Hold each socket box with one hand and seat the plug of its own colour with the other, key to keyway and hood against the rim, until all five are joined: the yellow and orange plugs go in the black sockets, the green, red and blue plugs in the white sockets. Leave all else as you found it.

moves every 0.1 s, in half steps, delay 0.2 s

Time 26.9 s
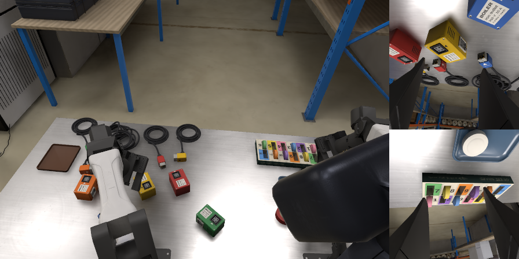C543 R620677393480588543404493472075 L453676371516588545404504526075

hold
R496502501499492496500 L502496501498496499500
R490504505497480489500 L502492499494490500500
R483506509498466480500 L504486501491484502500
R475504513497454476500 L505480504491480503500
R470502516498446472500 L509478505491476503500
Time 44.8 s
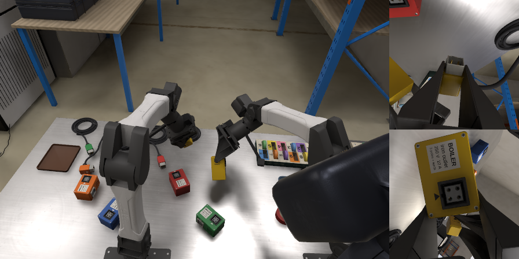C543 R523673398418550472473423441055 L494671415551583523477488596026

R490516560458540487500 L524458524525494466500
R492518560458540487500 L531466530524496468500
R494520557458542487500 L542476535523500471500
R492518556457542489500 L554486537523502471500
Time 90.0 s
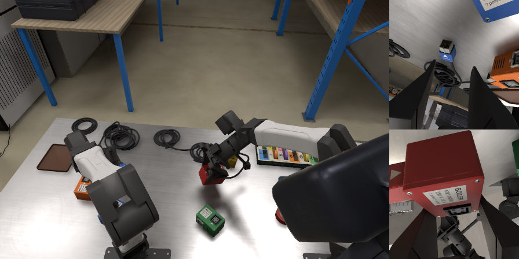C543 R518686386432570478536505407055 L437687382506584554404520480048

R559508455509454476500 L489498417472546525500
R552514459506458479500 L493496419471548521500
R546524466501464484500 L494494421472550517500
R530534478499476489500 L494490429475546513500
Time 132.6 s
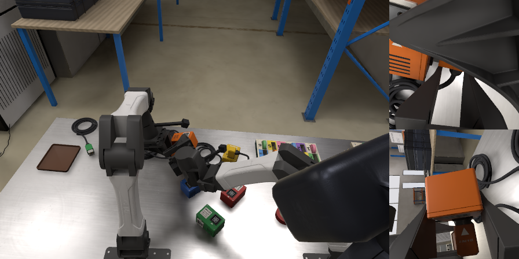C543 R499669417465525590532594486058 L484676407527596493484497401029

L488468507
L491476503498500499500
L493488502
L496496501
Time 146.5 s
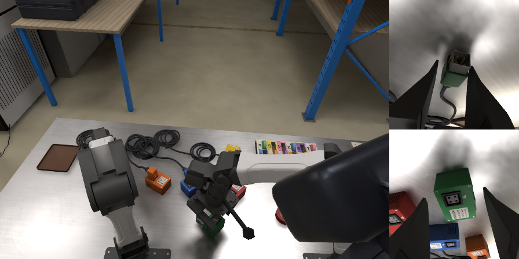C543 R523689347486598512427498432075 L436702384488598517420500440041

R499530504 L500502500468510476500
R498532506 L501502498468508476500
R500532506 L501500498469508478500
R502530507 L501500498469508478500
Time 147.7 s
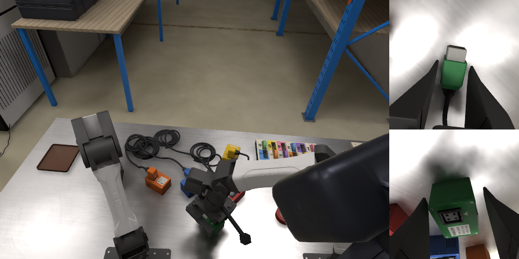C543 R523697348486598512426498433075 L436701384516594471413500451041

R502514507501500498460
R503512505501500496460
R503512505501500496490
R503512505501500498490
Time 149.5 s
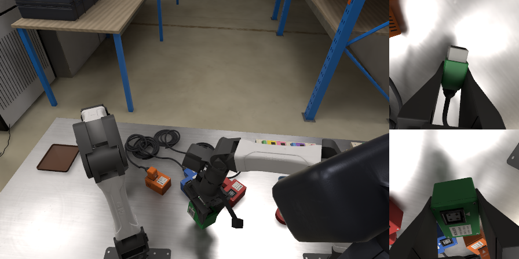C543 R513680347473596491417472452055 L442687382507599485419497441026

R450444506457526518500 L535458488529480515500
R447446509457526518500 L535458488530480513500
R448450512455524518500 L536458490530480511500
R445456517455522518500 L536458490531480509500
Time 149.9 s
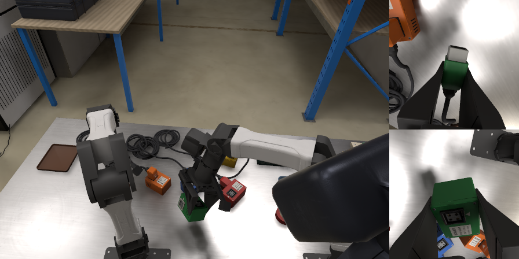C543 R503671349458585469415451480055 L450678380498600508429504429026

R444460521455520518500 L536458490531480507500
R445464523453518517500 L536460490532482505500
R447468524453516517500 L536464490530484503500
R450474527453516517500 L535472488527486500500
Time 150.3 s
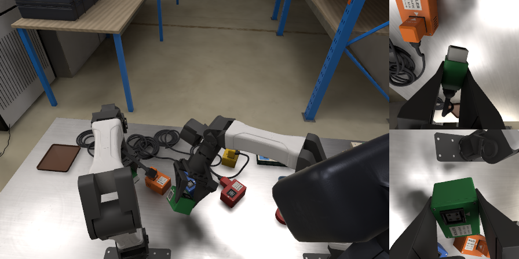C543 R495666352447571454419442504055 L457671379493596526437516424026

R453478530451514517500 L536482486523488499500
R461482532454510515500 L531494486517492499500
R470484531460506515500 L526502489510494501500
R478486525469504514500 L519506493
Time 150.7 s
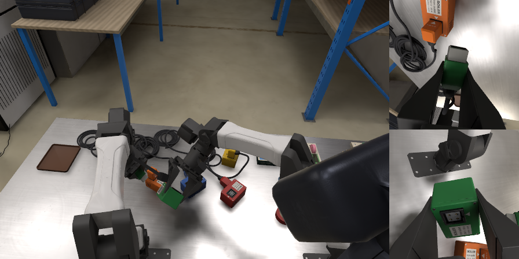C543 R487664356438551441424442530055 L464667376492592538443528422026

R484486518476502510500 L511506497506498502500
L504504499
L501500502
hold
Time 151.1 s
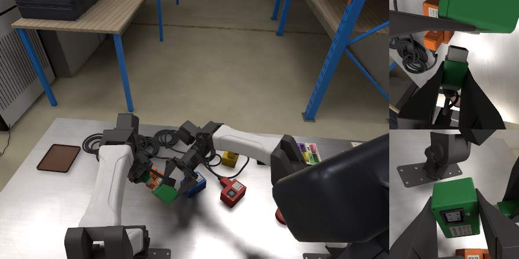C543 R484664359435541436427445540055 L466668374491591540445529422026

hold
hold
L502500499501498502500
L507502492499498504500
L510502488498498506500
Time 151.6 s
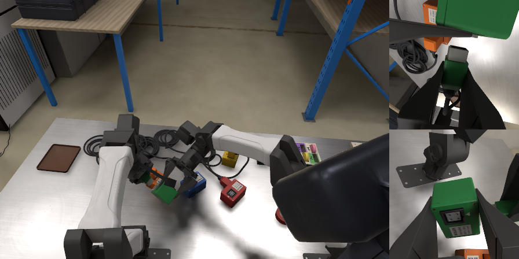C543 R484664359435541436427445540055 L467668374491591540445529422026

L507502490
L505502491499498504500
L503502490
L502502492498498501500
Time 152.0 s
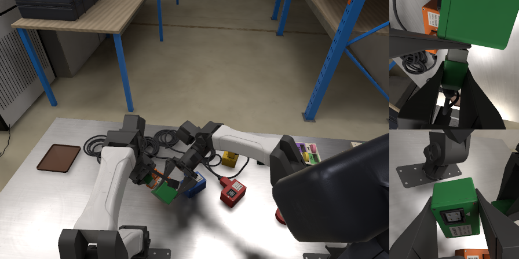C543 R484664359435541436427445540055 L468669373489591539444527421026

hold
hold
L505502497502502501500
L509502498505506497500
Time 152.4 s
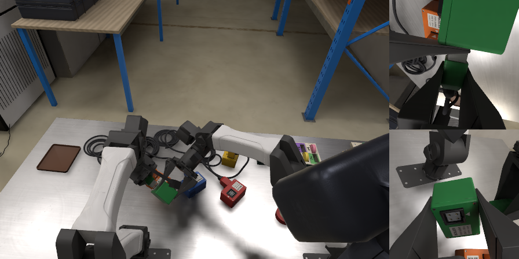C543 R484664359435541436427445540055 L469669373489592539445527421026

L506504500506502500500
R498482506495498509500 L501506496504498501500
R497470511497498516500 L501512482493498502500
R494458513502498521500 L503516468484502499500
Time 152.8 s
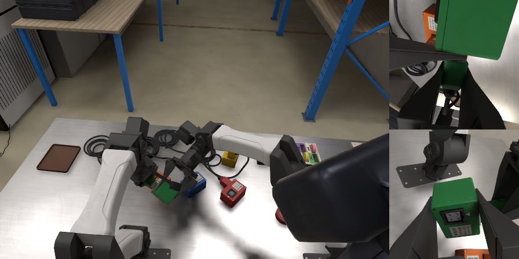C543 R484664359435540436427445540055 L470670372489591540444528422026

R491460508502498521500 L516510482492506491500
R490466505 L526502495502506486500
R490470512504500520500 L525506480491504489500
R492470519505500518500 L517512465481502494500
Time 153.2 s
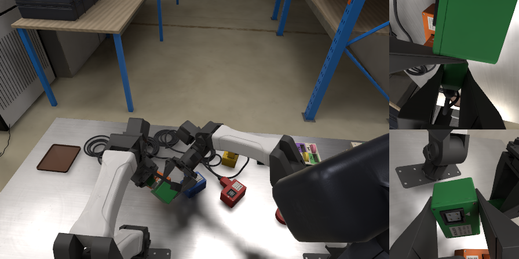C543 R484664360434540436427444540055 L470670372490591541444529422026

R496456507504496522500 L516510475488506492500
R494438498503492530500 L514508488498508491500
R489428507508494536500 L522514469488508486500
R489422517513496541500 L532522449474508482500
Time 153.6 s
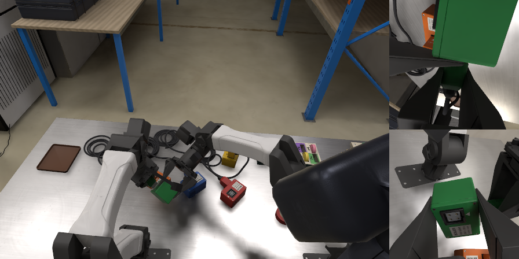C543 R484664359434539436427444540055 L470670372490591541444529423026

R487422515 L536522444472508483500
L533522445472508483500
hold
hold
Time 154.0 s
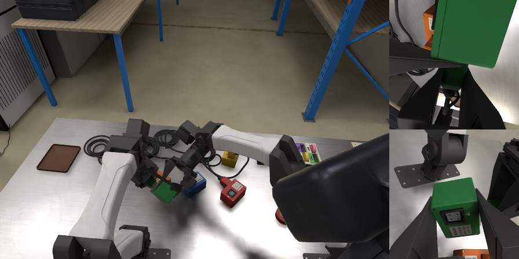C543 R484664360434539436428444540055 L471670371491591540444528422026

R487402517519494554500 L544524430465512477500
R485380521525492564500 L554530410456514472500
R485358523530490574500 L566532390446518465500
R486332525537488586500 L579536369434520457500
R486306525543486601500 L592534346425522450500
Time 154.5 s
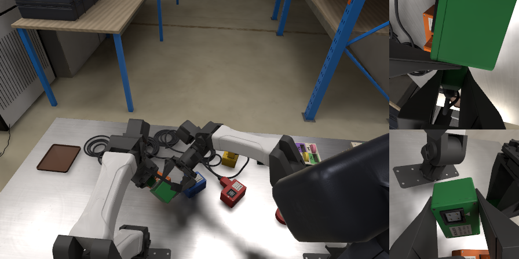C543 R483663360433538436429442540055 L471670371491592539444528422026

R490282526552484614500 L603532324415524441500
R494256525558480626500 L614528302403524433500
R501236523566476635500 L623528284394524429500
R502234521567476637500 L626528283393524426500
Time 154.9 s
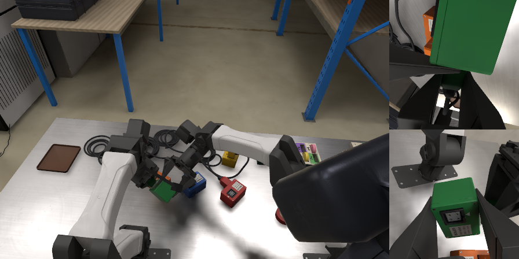C543 R483662361432537437431440540055 L471671370492593537444526422026

R502232521 L625526285
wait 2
R499252523562478627500 L614524300403524433500
R496274522555480617500 L605524318411522440500
R491298522548484606500 L594530340422522447500
R489324524539486593500 L581530361432520455500
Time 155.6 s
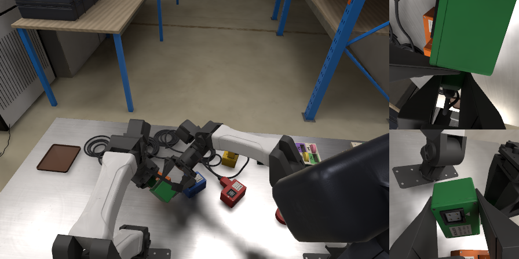C543 R483662361432538437430441540055 L472671370492593537444526421026

R487350521533488579500 L570530383443518462500
R489376517524490566500 L558528405455514470500
R489402516518492551500 L545522428465512477500
R492428512511494539500 L531518451475510484500
R496454507505496525500 L517512472485506493500
R501478502497498510500 L502504492494500500500
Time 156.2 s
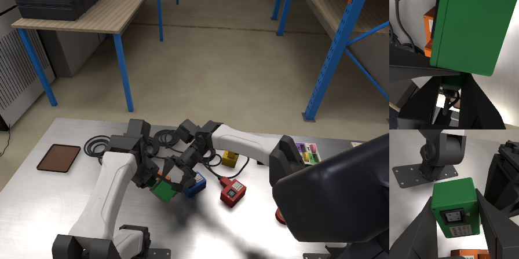C543 R483663360434539436428443540055 L471670372491591540444529422026

R507500496492500498500 L488494513505496506500
R511518493487500488500 L477484529514494510500
R512524493486500485500 L476484530515494513500
R512522493
hold
R514522496486502483500 L476482530
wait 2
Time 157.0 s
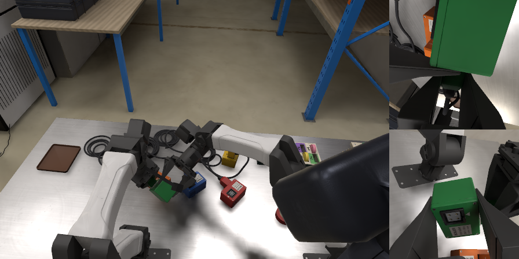C543 R483663360434539436428443540055 L471670372490591541445529422026

R507502498493500496500 L490492514507498506500
R501484502496500507500 L499500498498500501522
R501482502498500508500 L501502496498502499500
R502478501498498508500 L499500498498500499500
R502472501
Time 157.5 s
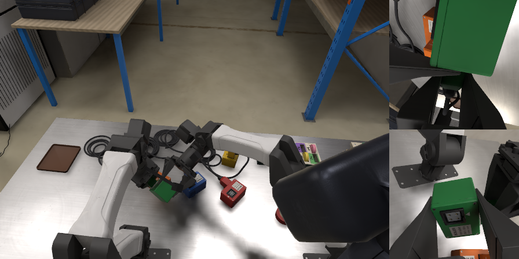C543 R483664360433538436428443540055 L471670371491592539445528422047

L498498501
L494488500501500502500
L490476497503498503500
L493462494504500501500
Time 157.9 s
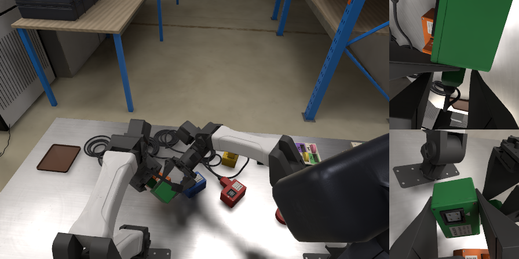C543 R483665360434539436428444541055 L471670371490592539445528422048

R500472500502498509500 L497454491502502499500
R502474494509498505500 L493454488502506501500
R503478490518498497500 L487460488501508502500
R507480485528498492500 L480466490501510502500
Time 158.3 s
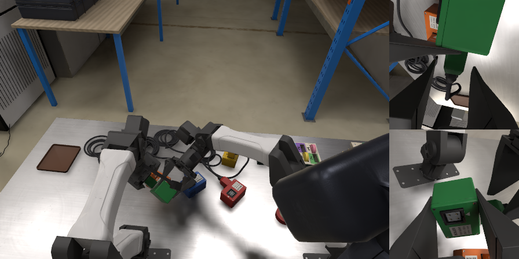C543 R483665360434540436427445540055 L470664370491591540444529422048

R508482481536496490500 L475470493501514502500
R511484478539494487500 L471472498503518505500
R513476479539494487500 L470474502502520507500
R514468481541496489500 L467474511504522507500
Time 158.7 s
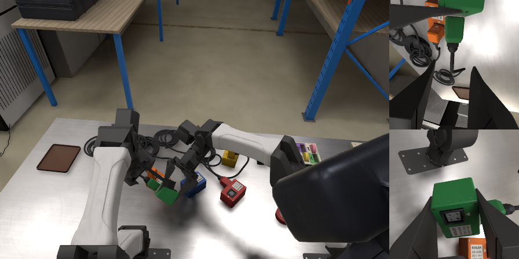C543 R485671359442560445419450531055 L465658369491590542437528427048

R517468484541496489500 L465476519504522507500
R520472483539498487500 L463480526504522507500
R522480482536500484500 L462482535505524506500
R522484482537502482500 L464484544503524505500
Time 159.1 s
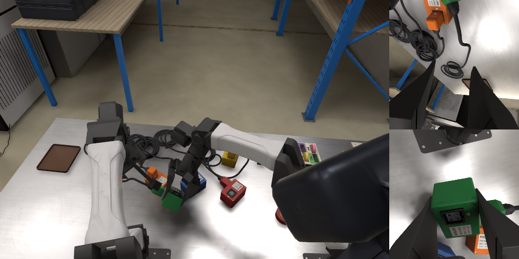C543 R489674357455581463411459519055 L459654371492589545426525437048

R523486480537502482500 L466488550503522505500
R524492476537502480500 L474494553503522503500
R523498473535502479500 L480498552503520503527
R524514470534502477500 L492508554503520503500
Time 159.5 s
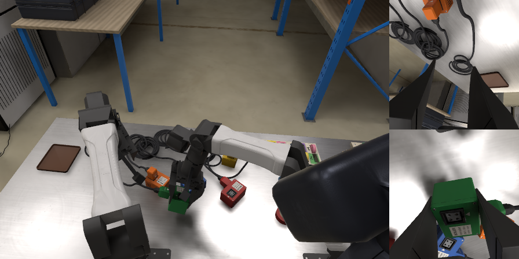C543 R494677355470594486405472511055 L452653378496589545417522449048

R523528465533500474500 L503516553503520505500
R519536464528500477500 L513524548502522507500
R511542470524500484500 L518530539503520509500
R509552478516500490500 L522530525505514510500
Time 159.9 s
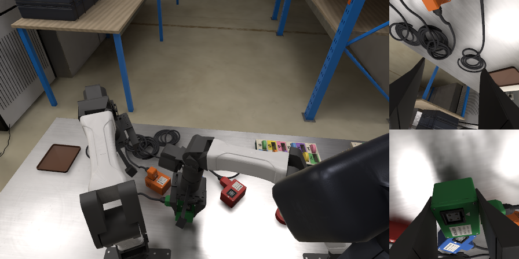C543 R498685349490599509401489507055 L452655387500589546410520460075

R507550485508498494500 L526524516507510511500
R500536492 L524516511510508509500
R495522494504500501520 L517508507508506507500
R495512496 L507504504
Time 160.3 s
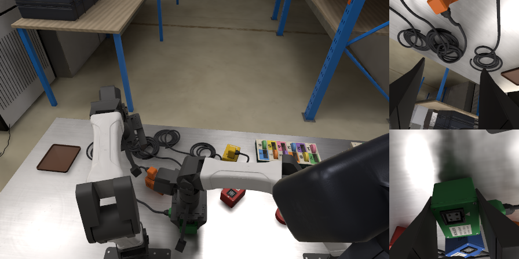C543 R500695346497599516400496506055 L456660392499587549406516470075

hold
L502500501504500501500
hold
L500500500
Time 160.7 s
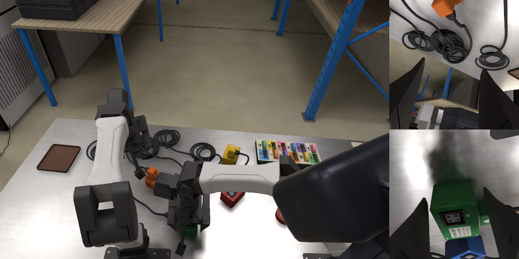C543 R500697345497598517400496506075 L458661392499586551405515472075

hold
hold
R501482498
R502458499
R507426506501498502500
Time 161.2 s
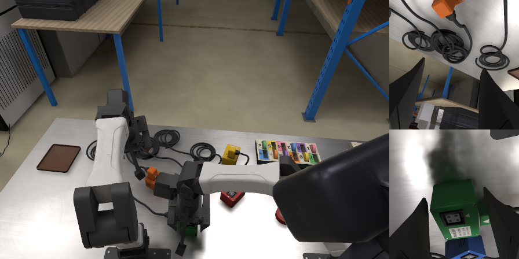C543 R500696345497599517400496506075 L458661392499586551405515473075

R509406517500498506500
R525408535502494509500
R544422557501494511500
R558434572503492511500
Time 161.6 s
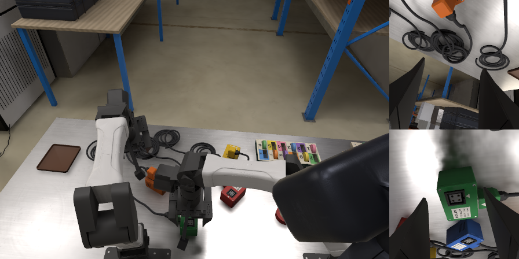C543 R503684348497599517400496504075 L458661392499586551405515473075

R569444577503490511500
R571452578505488512500
R571456578505488512500
R569454577507488511500
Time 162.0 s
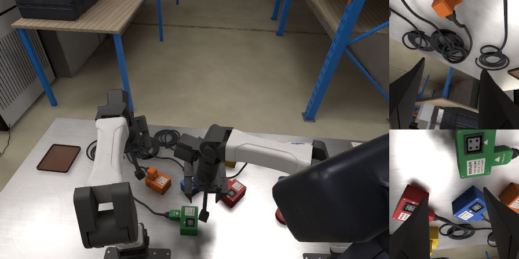C543 R515674363490598519401490498075 L458661392499586551405515473075

R566452578509488511500
R560454570511488512500
R553458562512490510500
R541466546510492507500
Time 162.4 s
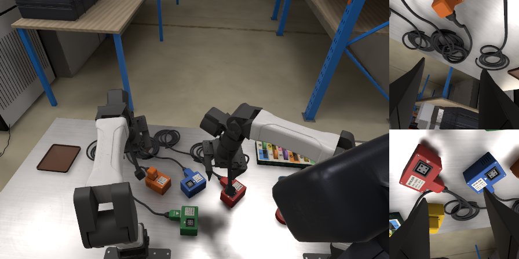C543 R529667379483596523402485490075 L458661392499586551405515473075

R528474531507494506500
R516480517
R506486508503498505500
hold
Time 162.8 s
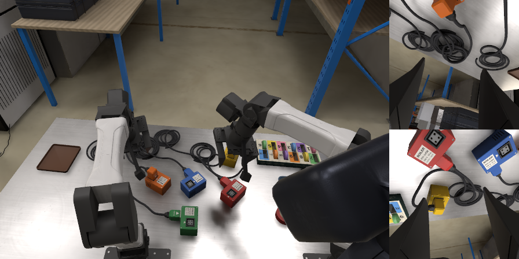C543 R535663385481595526402484486075 L458661392499586551405515473075

hold
hold
hold
hold
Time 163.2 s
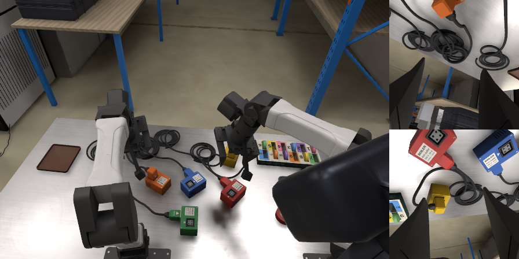C543 R535663385481595526402484486075 L458661392499586551405515473075

hold
hold
hold
hold
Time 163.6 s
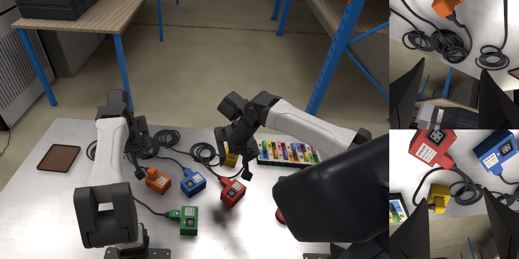C543 R535663385481595526402484486075 L458661392499586551405515473075

done
